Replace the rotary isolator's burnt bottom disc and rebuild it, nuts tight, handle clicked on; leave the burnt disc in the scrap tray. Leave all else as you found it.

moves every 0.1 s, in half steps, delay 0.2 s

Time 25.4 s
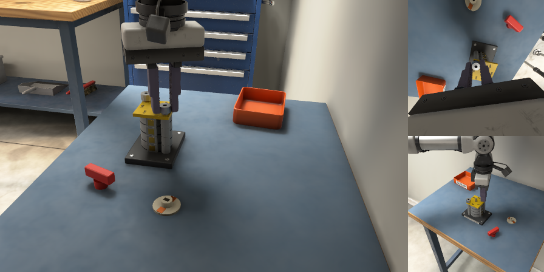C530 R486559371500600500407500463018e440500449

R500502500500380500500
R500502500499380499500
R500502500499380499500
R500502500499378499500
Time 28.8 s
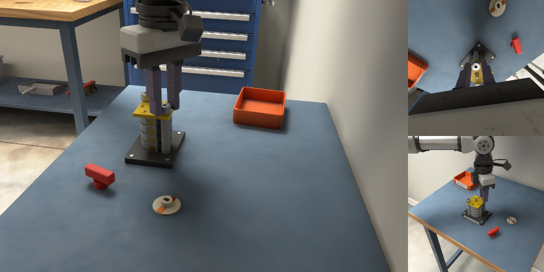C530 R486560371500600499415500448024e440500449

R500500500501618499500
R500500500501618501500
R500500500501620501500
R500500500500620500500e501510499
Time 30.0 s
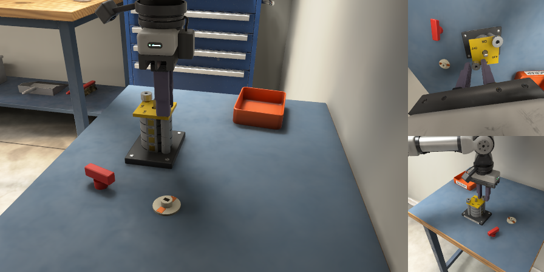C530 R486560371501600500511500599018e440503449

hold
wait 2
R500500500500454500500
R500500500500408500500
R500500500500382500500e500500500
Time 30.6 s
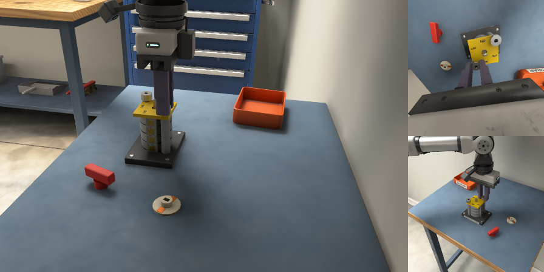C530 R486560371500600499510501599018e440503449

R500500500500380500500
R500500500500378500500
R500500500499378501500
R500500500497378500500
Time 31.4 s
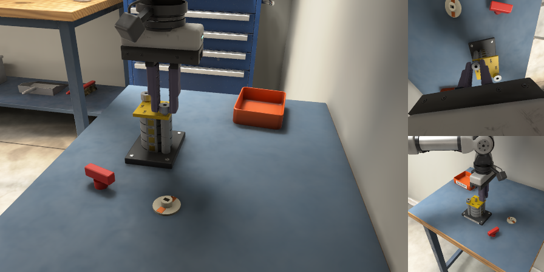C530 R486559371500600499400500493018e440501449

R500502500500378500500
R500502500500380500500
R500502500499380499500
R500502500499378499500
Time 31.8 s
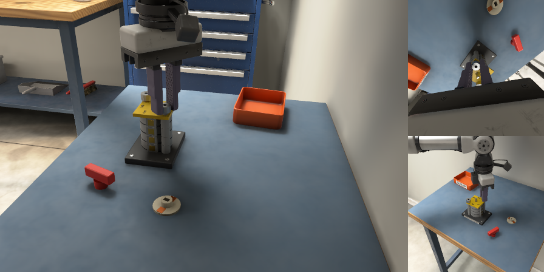C530 R486559371500600500431500428018e440500448

R500502500499378499500
R500502500499378501500e500498500
R500502500499380501500
R500502500500380500500
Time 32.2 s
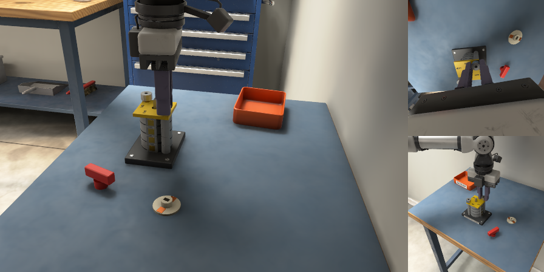C530 R486559371501600500507500400018e440498449

R500502500500378500500
R500502500500378500500
R500502500500378500500
R500502500500380500500e500494497
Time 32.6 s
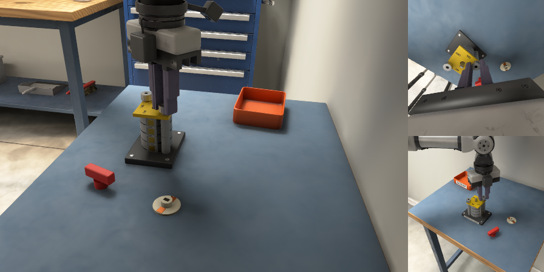C530 R486559371500600500579500439018e440497448

R500502500499388499510
R500502500499426499506
R500502500500468500500
hold
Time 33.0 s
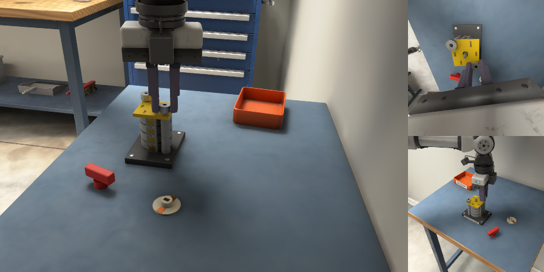C530 R486559371500600500599500513018e439495448

hold
hold
hold
hold
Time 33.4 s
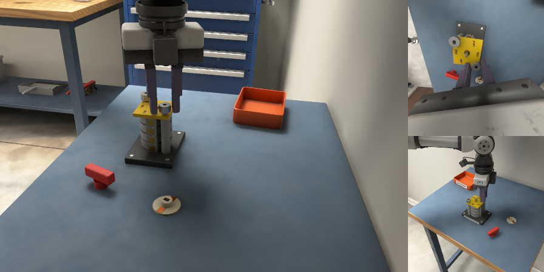C530 R486560371500600500598500519024e439494448

hold
R500500500500546500500
R500500500500590500500
R500500500500616500500
R500500500500618500500
R500500500500618500500
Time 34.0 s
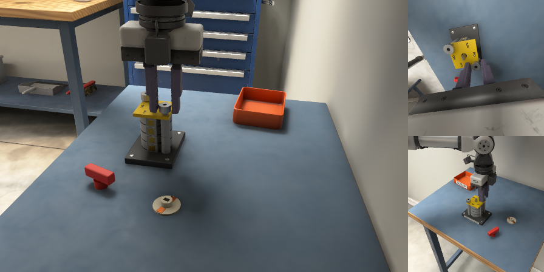C530 R486560371500600500596500471024e439496448

R500500500501618499500
R500500500501618499500
R500500500500618500500
R500500500500618500500
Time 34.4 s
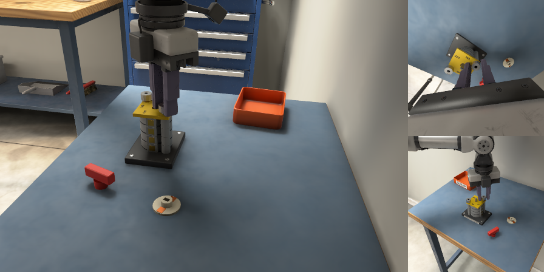C530 R486560371501600500553499415024e439497448

R500500500500618500500
R500498500500618500500
R500498500501618501500e503516497
R500500500501618499500
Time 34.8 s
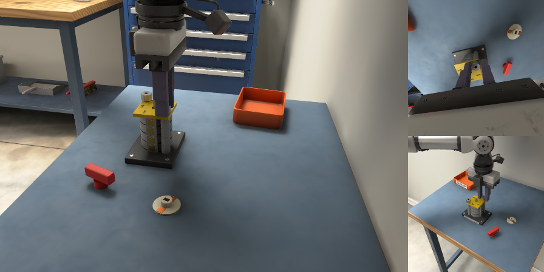C530 R486560371500600499474499403024e440499449

R500502500501618499500
R500500500500618500500
R500498500501618501500
R500500500500618500500
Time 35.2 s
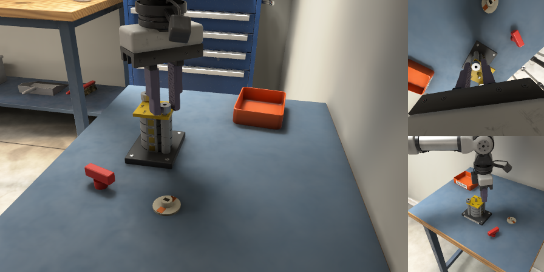C530 R486560371501600500412500453024e440501449

R500500500500618500500
R500500500500620500500
R500500500501620499500
R500500500501618499500
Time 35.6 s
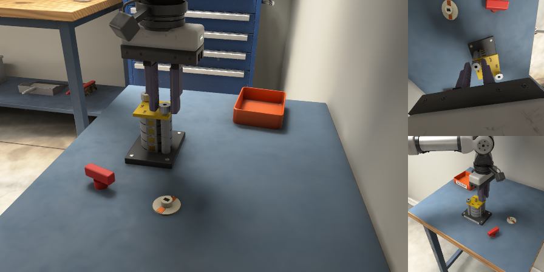C530 R486559371500600499409500542024e440502449

R500500500501618501500
R500500500501618501500
R500500500500618500500
R500500500500618500500
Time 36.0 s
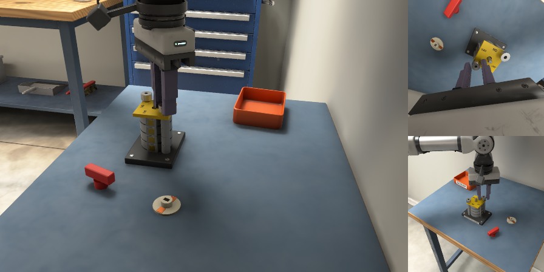C530 R486559371500600500459500591024e440503449

R500500500501618499500
R500500500501618499500
R500500500500612500476
R500500500501578501500
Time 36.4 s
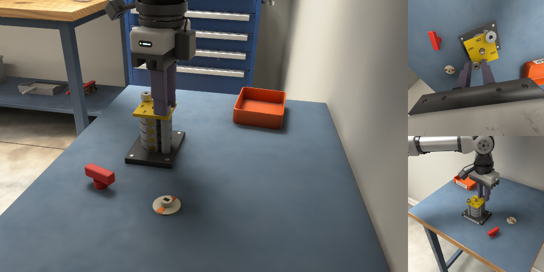C530 R486559371501600500539500592024e440503449

R500500500501540501500
R500500500500514500500
hold
hold
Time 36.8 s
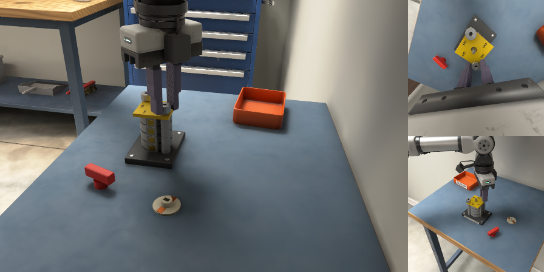C530 R486559371500600500576500565017e440503448

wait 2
R500498500500456500500e500502500
R500498500500410500500
R500498500500384500500
R500498500500384500500
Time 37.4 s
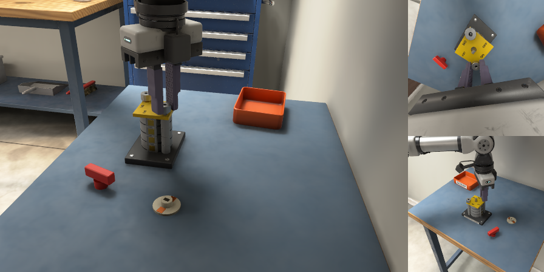C530 R486559371500600500571500571017e440504449

R500498500500384500500e500500500
R500498500500382500500
R500498500499382499500
R500498500499382499500
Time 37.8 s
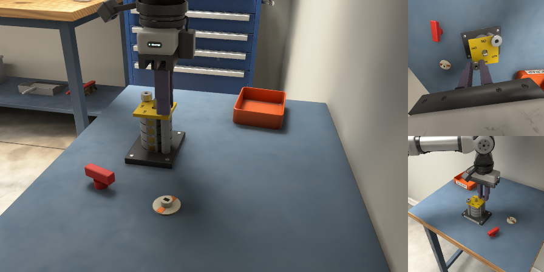C530 R486559371500600500499500600017e440503448

R500496500500384500500
R500496500500384500500
R500496500499382499500
R500496500499382499500e500496500
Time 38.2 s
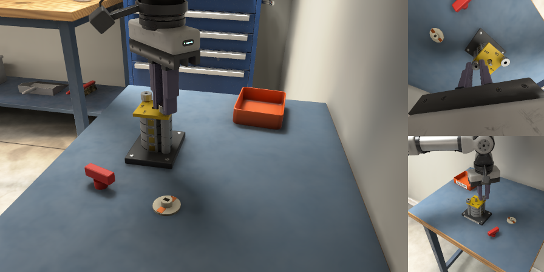C530 R486559371500600500426500568017e440502448

R500496500499382499500
R500496500499384499500
R500496500499384499500
R500496500499382499500
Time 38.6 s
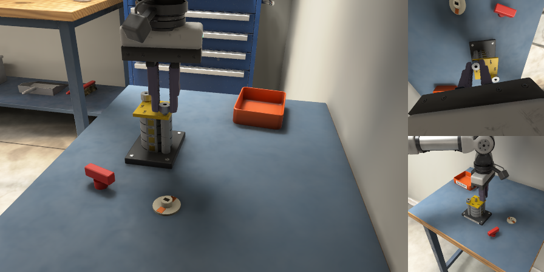C530 R486559371500600500400500493017e440501449

R500496500499382499500
R500494500499382499500e500496500
R500494500499382499500
R500494500499382499500
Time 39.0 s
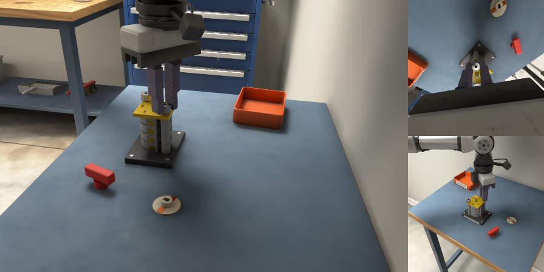C530 R486559371500600500444500417017e440499449

R500494500500384500500
R500494500500384500500
R500494500500382500500
R500498500500390500500
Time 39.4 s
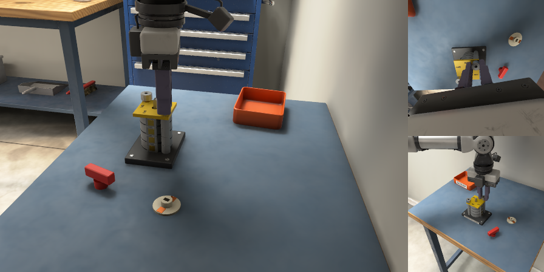C530 R486559371500600500512500401017e440498449

R500502500500428500500
R500500500500470500500
hold
R500500500
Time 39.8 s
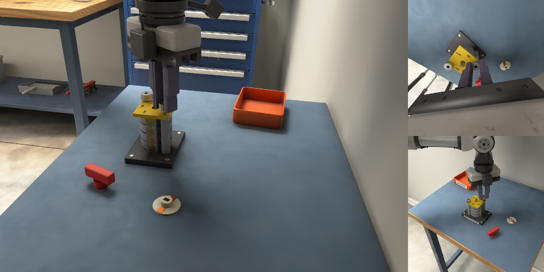C530 R486558371500600500573500432017e439496448

hold
hold
R501484499500510500500
R504470496500522500500
R513472485500536500500
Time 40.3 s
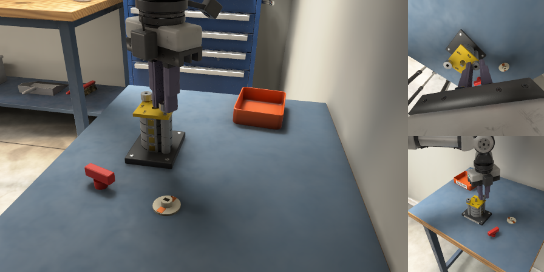C530 R486558371500600500575500434017e439496448

R522492474500548500500
R528514465500568500500
R530530462500584500500
R530536462500594500500
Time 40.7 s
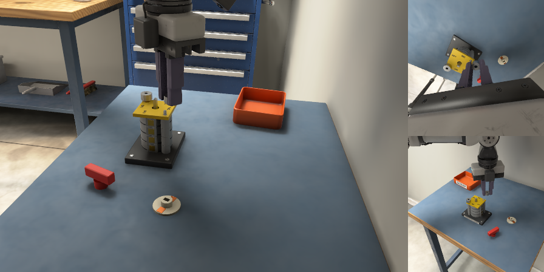C530 R490555366500600500547500412017e441495443

R529536464500596497500
R526538469500598497500
R525540471500598500500
R525544471500598500500
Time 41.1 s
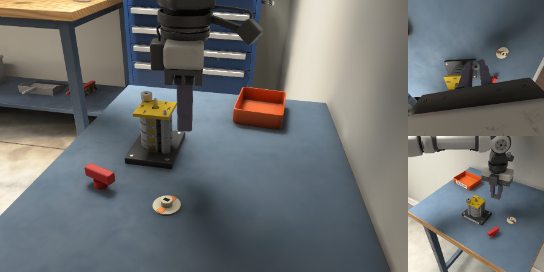C530 R496563359500600500484500401017e445501434

R525546471500596500500
R520554475499590499500
R516556479499578499500
R509550489500552500500
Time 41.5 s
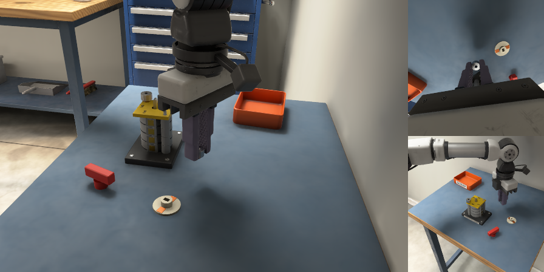C530 R500571354500600500432500427017e446505428

R504538496501528499513
R500522500
hold
hold
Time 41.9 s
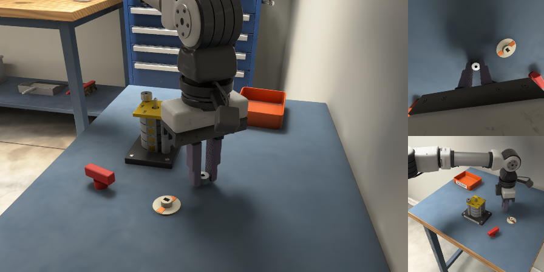C530 R501580352500600500412500452017e447511423

hold
hold
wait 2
R500480500500504500500
R499458501500512500494
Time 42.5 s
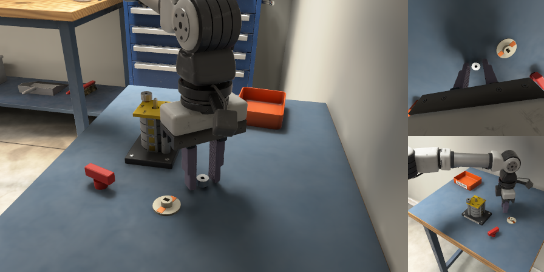C530 R501581352500600500412500452030e447511424

R491430511500536500500
R481418524500560500500
R472418538500580500500e491466554
R464430546501590501500
